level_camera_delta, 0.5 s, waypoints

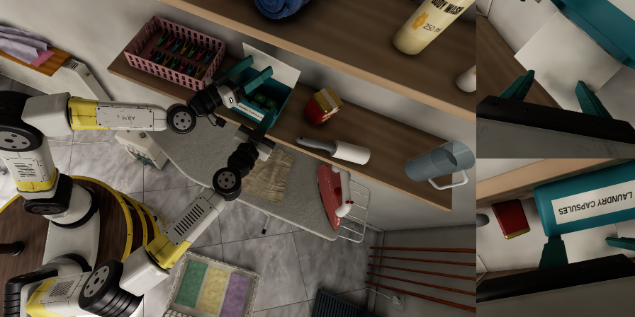R 159 552 368, 50 -1 86, -86 0 50, 0. L 103 470 463, 79 -17 59, -50 39 77, 80. Camera 645, 9 93 36, 100 -10 0

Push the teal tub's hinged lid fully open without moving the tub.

R499505501499499501501 L519468538500500500499
